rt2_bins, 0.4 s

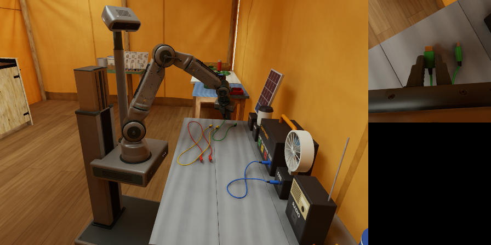R 492 333 51, 13 47 -87, 96 -27 0, 16. Base. Camera 549 -934 511, -22 90 -37, 97 25 2

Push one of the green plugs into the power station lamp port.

0 149 72 138 134 126 70 235 128 128 128
